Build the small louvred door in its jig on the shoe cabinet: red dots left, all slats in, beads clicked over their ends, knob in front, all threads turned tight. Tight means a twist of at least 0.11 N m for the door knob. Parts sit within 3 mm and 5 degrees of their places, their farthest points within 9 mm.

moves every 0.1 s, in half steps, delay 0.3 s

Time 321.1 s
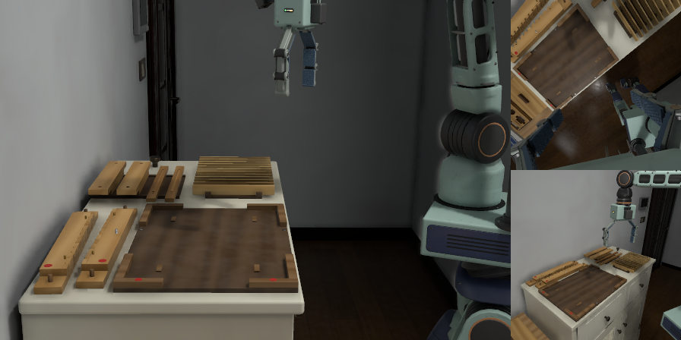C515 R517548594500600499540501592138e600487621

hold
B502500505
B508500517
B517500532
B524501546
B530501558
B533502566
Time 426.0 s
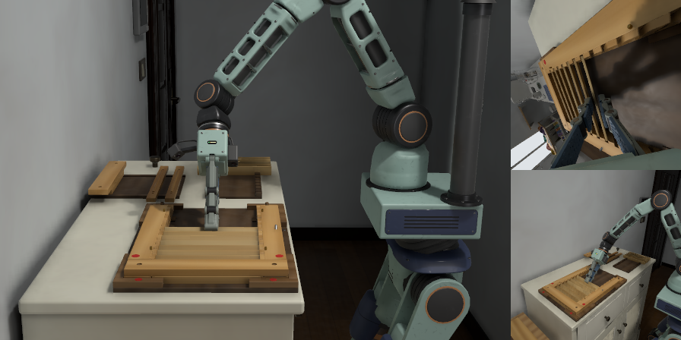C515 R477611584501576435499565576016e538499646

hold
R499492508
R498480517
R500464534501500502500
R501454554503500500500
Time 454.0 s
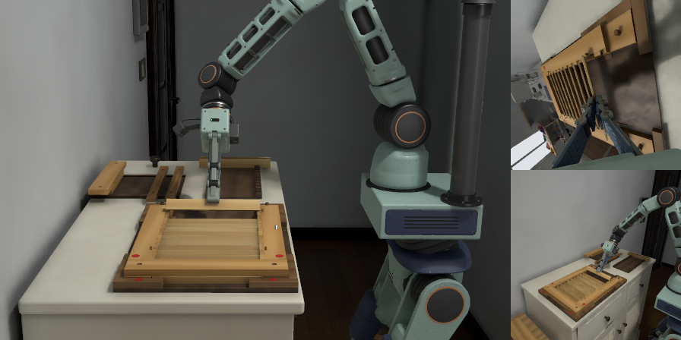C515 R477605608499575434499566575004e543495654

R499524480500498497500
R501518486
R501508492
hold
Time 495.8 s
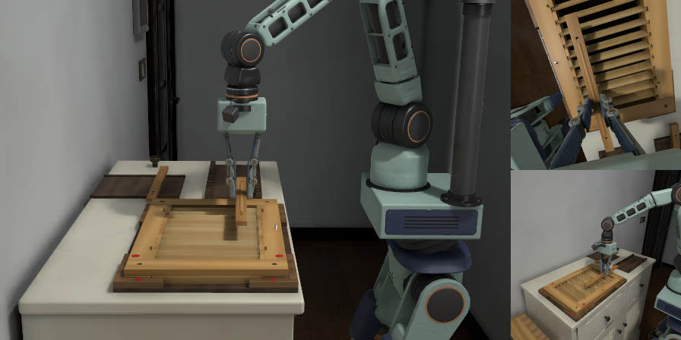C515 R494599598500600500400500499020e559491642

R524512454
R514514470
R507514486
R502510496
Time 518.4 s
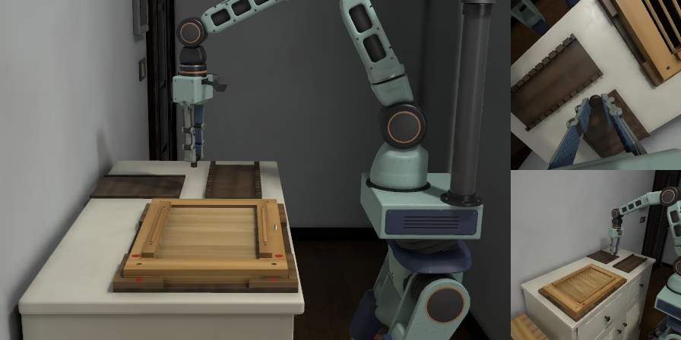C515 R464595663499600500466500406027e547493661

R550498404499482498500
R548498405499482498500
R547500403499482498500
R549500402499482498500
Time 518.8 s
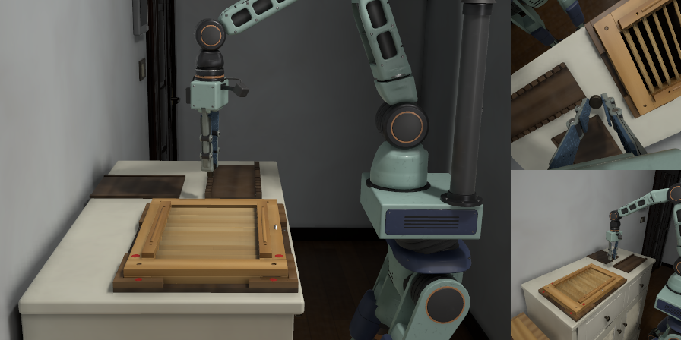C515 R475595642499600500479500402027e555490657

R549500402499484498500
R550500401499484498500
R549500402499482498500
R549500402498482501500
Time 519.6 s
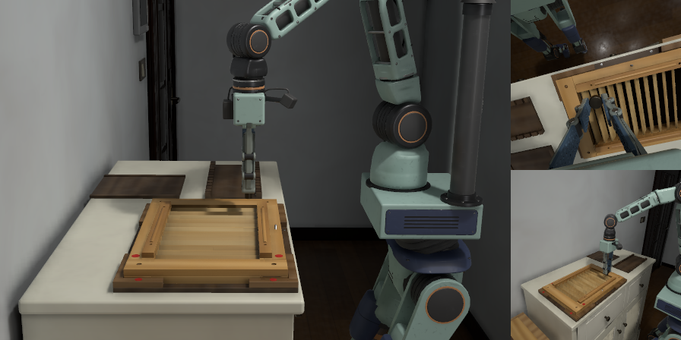C515 R497595599499600500506500400027e559490648

R529514444497490500500
R516518469
R505516488500498500500
R502508496
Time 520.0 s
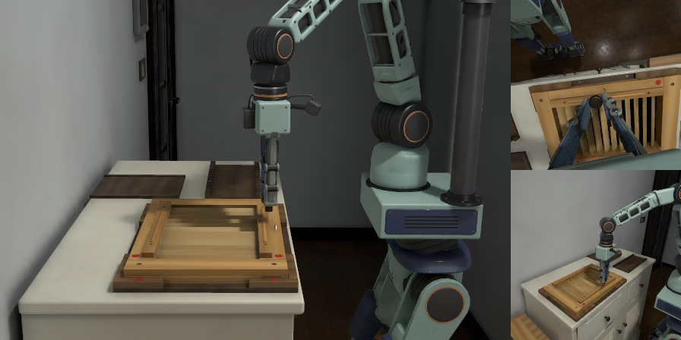C515 R507597581500600500516500401027e557491642

hold
R501500502
hold
hold
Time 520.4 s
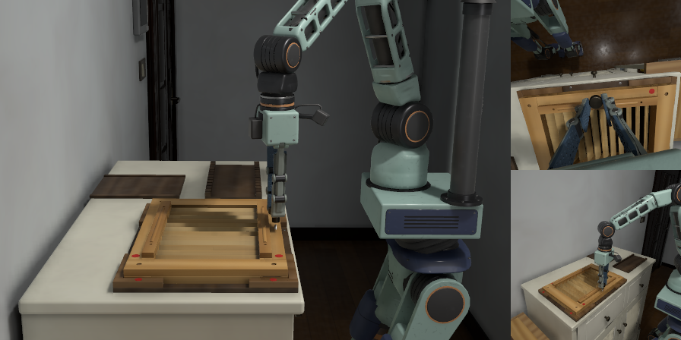C515 R508599578500600500518500402027e555492641

R499504498499500498500
R499508498500500497500
R500510500
R500508500
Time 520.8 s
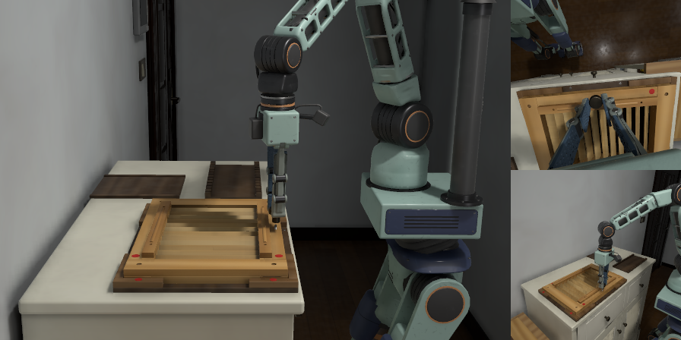C515 R508599578500600500518500402027e555492641

R501508502
R502510499
hold
hold
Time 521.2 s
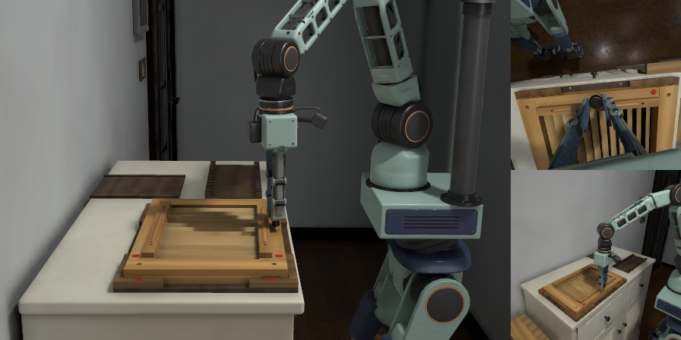C515 R508601578501600500518500402027e554492640

R500502500500546500500
R500502500500590500500
R500502500500604500500
R500502500501606502500
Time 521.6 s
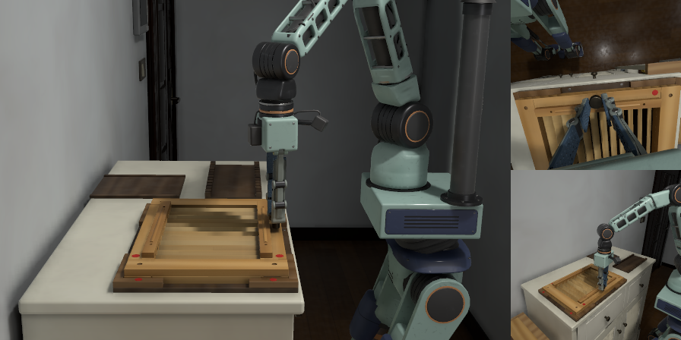C515 R508602578501600501513500401027e554493640

R500502500501608502500
R500502500501610502500
R499502498501608502500
R499502498501608502500
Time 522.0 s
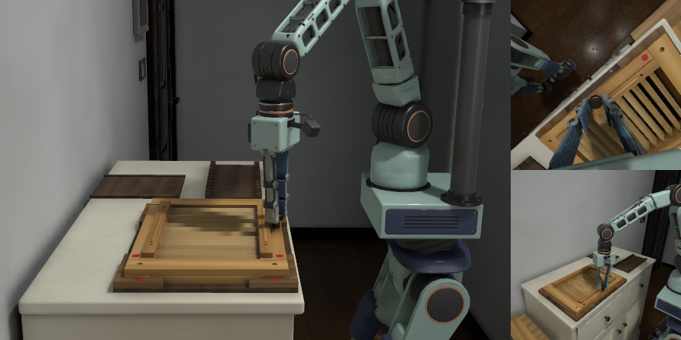C515 R508602578502600500439501420027e556492638

R499502498501608502500
R499502498501608502500
R499502498501608502500
R499502498503608500500
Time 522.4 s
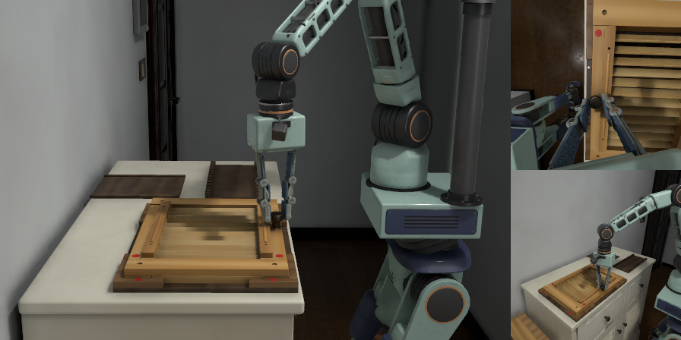C515 R508602578502600500401502489027e557492637

R499502498504610502500
R499502498504608502500
R499502498503608503500
R499502498503608503500
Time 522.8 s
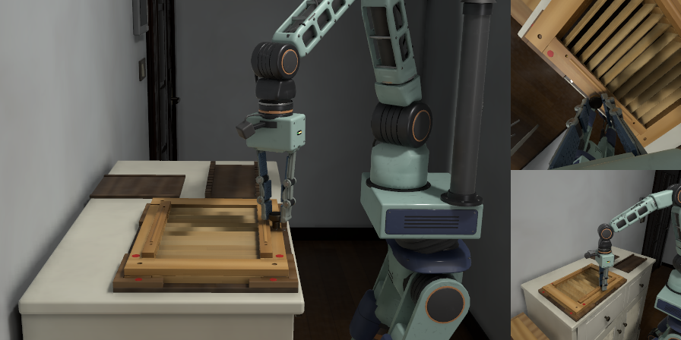C515 R508602578502600500424502565027e559492635

R499502498504606502500
R497502500504608502500
R499502498504608502500
R500502500503608500500e514502486
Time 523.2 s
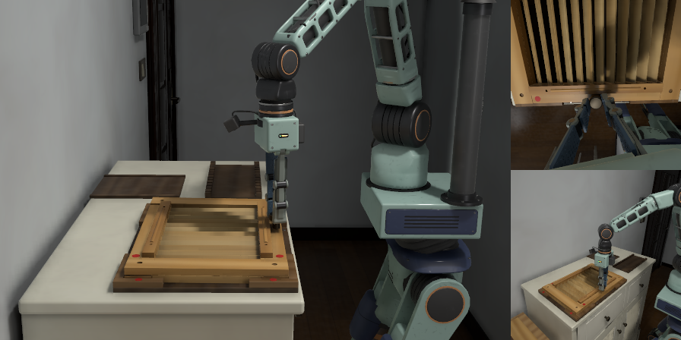C515 R508602578502600499495501600027e561492634

R500502500503608500500
R500502500503606500500
R500502500503606500500
R500502500503608500500
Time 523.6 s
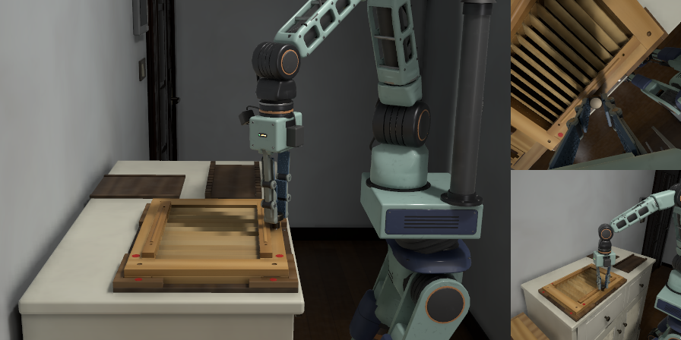C515 R508602578502600499570499572027e563492631

R500502500501608502500
R500502500501600502500
R500502500501562502500
hold
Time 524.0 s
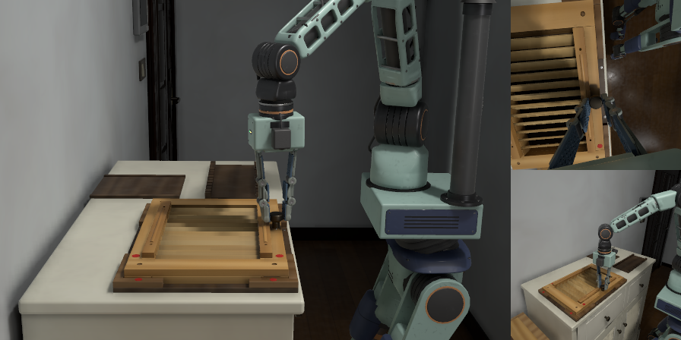C515 R508602578502600500600498499027e565493630

R497500500500504500500
hold
hold
R500502500501494502510
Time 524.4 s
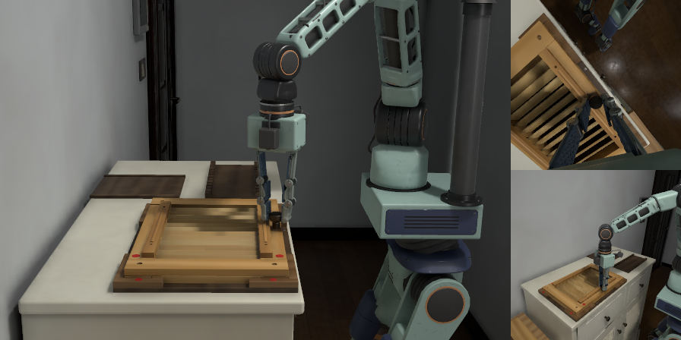C515 R508603578501600500593499462027e566493629

R500502500500484500508
R500500500500450500500
R500500500498416501500
R500500500497402500500
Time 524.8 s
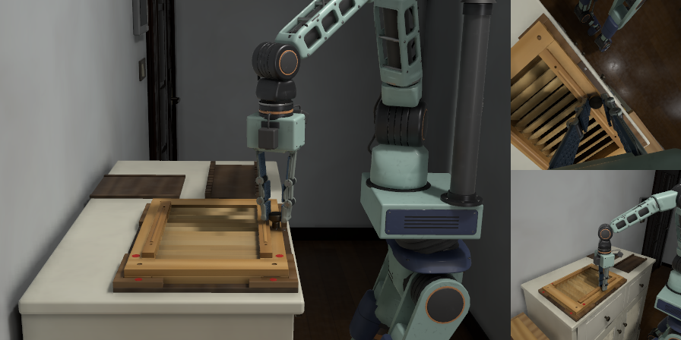C515 R508603578502600500594498465032e566493629

R500500500499398498500
R500500500499398498500
R500500500499398498500
R500500500499400498500
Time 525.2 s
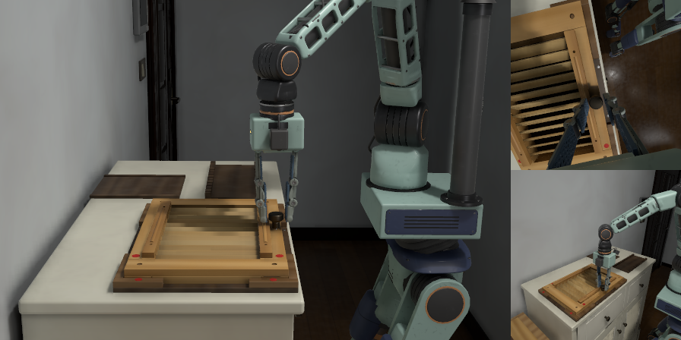C515 R508603578501600500597499525035e564493631

R500500500497398500500
R500500500497398500500
R500500500499400498500
R500500500499400498500
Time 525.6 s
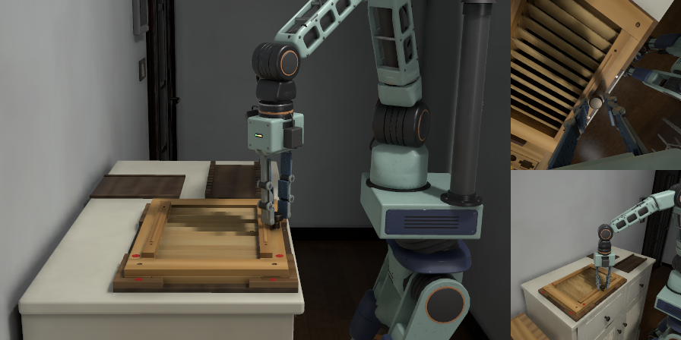C515 R508603578502600500551499586035e562492633

R500500500499398498500e497500503
R500500500497398500500
R502500499497398500500
R500500500500398500500
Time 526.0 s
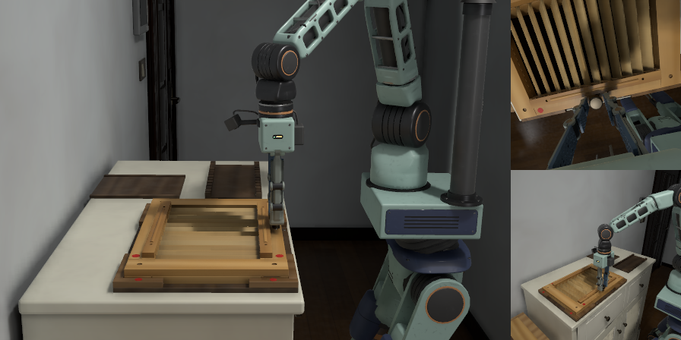C515 R508603578502600500477500597035e560492634

R500500500500398500500
R500500500497400500500
R500500500497400500500
R500500500499398498500
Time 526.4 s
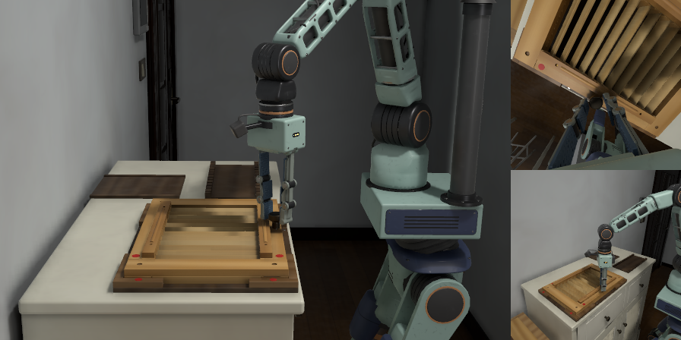C515 R508603578501600500415501553035e559492635

R500500500499400498500
R500500500497400500500
R500500500497398500500
R500500500500398500500
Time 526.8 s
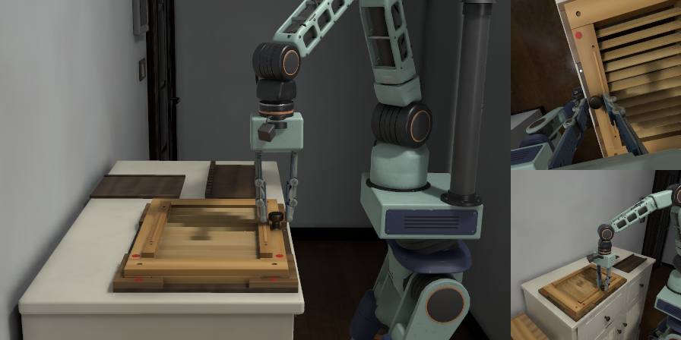C515 R508603578502600500402502479035e557492637

R500500500500400500500e497500503
R500500500497400500500
R502500499497406500481
R500500500499446498500
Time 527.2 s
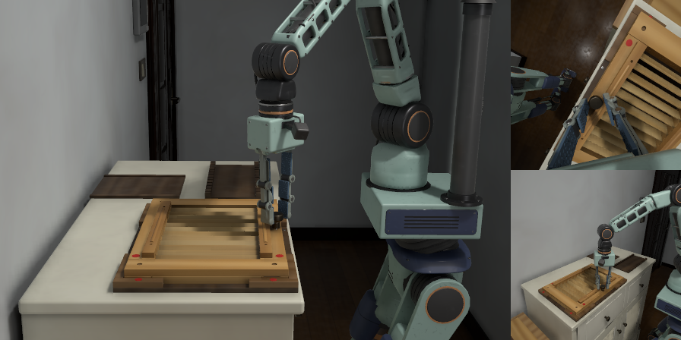C515 R508603578501600500444501417035e555493639

R500502500500494500500
R499502498500548500500
R499502498501588502500
R500502500503606500500
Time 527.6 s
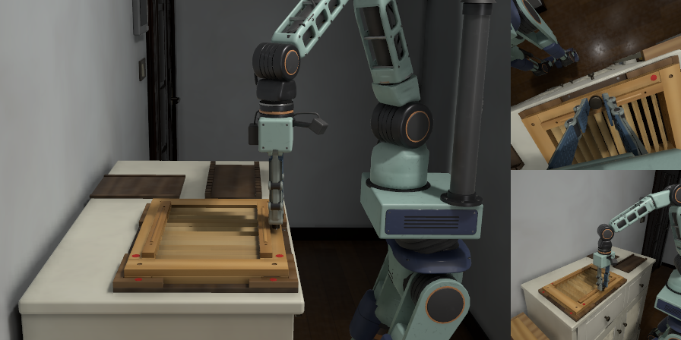C515 R508603578502600500493500400028e554493640

R500502500503606500500
R500502500503606500500
R500502500501608502500
R500502500501606502500
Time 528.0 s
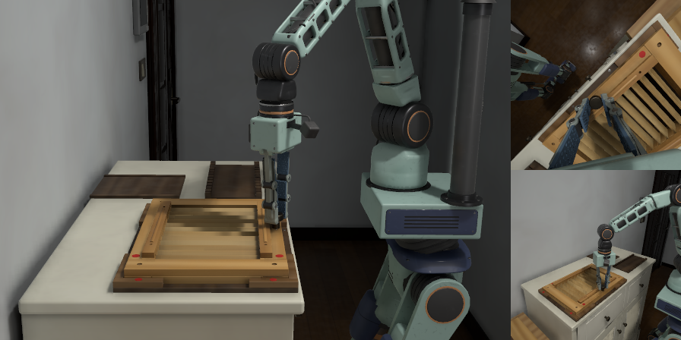C515 R508603578502600500434501425027e556492638

R500500500503606500500
R500500500503608500500
R500500500501608502500
R500500500501606502500
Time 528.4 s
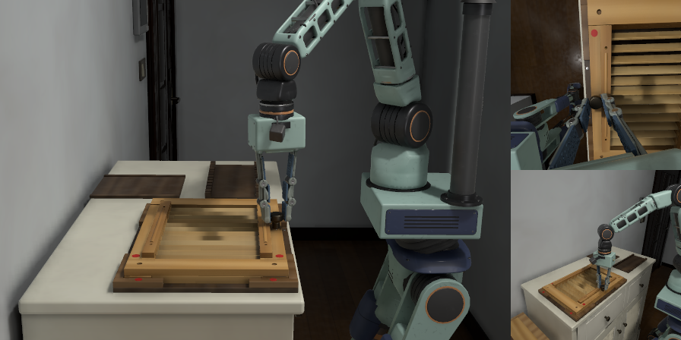C515 R508603578501600500400501495027e558492637

R500500500503606500500
R500500500503606500500
R500500500501606502500
R500500500503606503500
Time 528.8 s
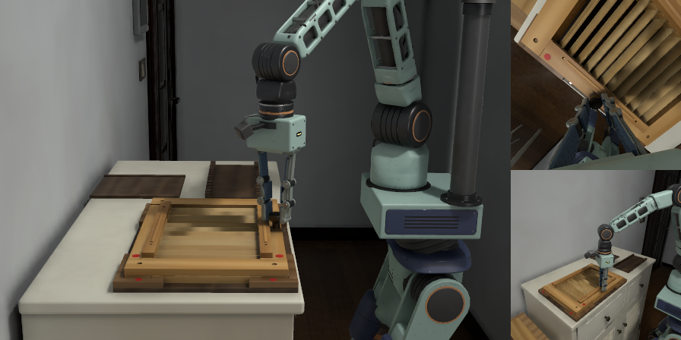C515 R508603578502600500428501570027e559492635

R500500500504606502500e514502486
R500500500503608500500
R500500500503606500500
R500500500503606500500
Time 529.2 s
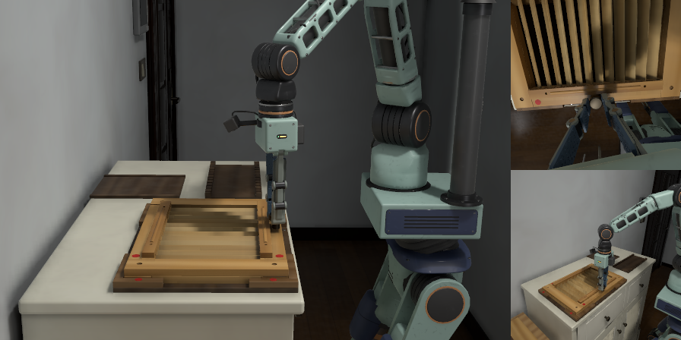C515 R508603578501600499500501600027e561492633

R500500500503608500500
R500500500501606502500
R500500500501606502500
R500500500503606500500
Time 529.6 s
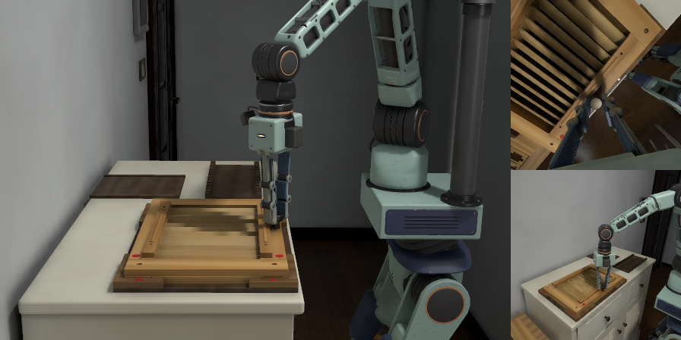C515 R508603578502600500573499568027e563493631

R500500500503608500500
R500500500501606502500
R499500498501600502500
R499500498501562502500
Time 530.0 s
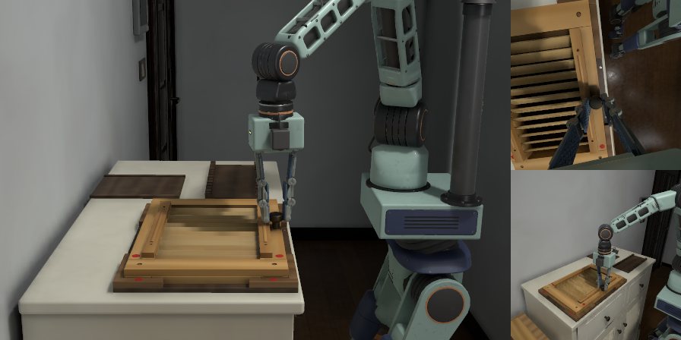C515 R508603578502600500600498494027e565493629

R499500498501522502500
hold
hold
R499500498501494502510
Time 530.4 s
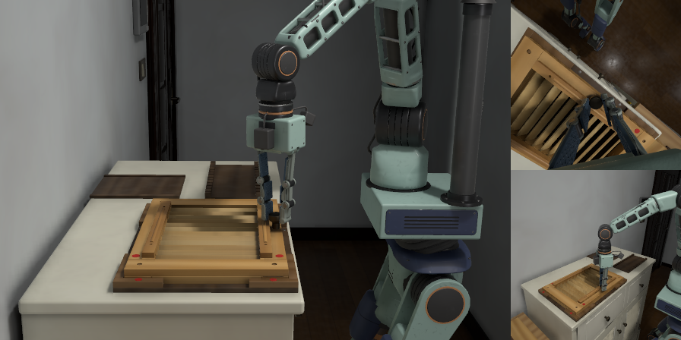C515 R508603578502600500581498441027e566493628

R499500498501484502508
R500500500498448501500
R501500502497412500500
R501500502499396498500
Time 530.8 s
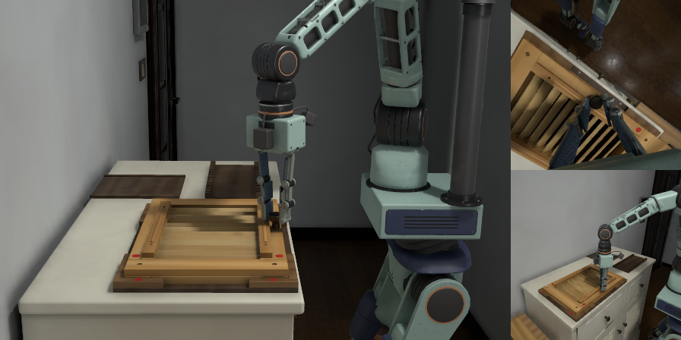C515 R508603578502600500582498443031e566493628

R500500500500396500500
R500500500500394500500
R500500500499394498500
R500500500499392498500e495500504
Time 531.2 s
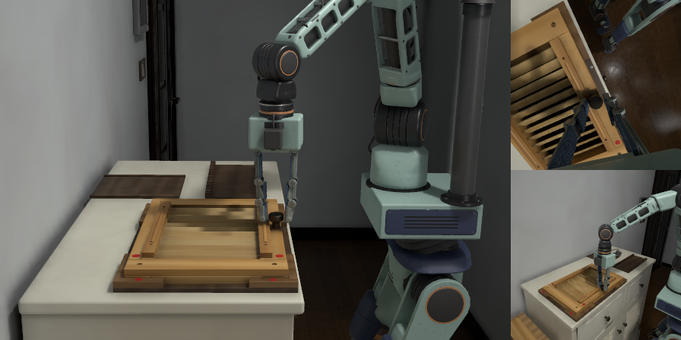C515 R508603578502600500600498504035e564493631

R500502500499394498500
R500502500499394498500
R498500501497396500500
R500500500497394500500
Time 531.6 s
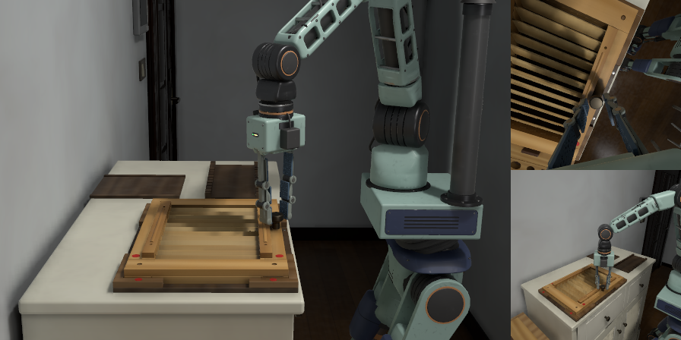C515 R508603578501600500566499576035e563493632

R500500500499394498500
R500500500499394498500
R500500500499394498500
R500498500499392498500
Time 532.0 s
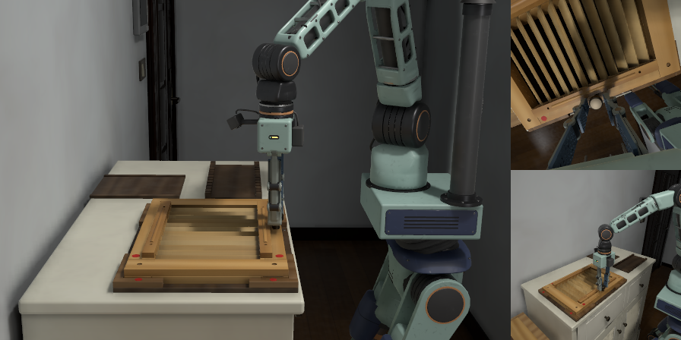C515 R508603578501600500491500600035e561493634

R500500500497392500500
R500500500497394500500
R500500500499394498500
R500500500499394498500e496500501
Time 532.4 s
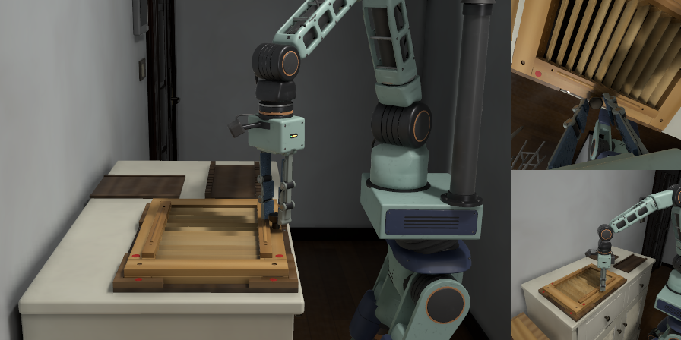C515 R508603578502600500422501562035e559492636

R502500499497394500500
R502500499497394500500
R500500500498394501500
R500500500498394501500
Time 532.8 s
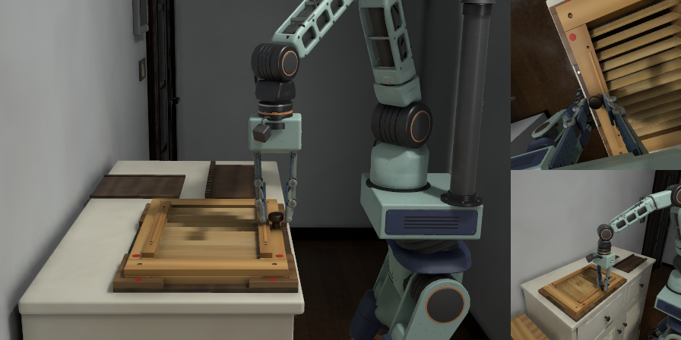C515 R508603578502600500401502487035e557492637

R500500500499392498500
R500500500499394498500
R500502500497402500481
R501500502499444498500
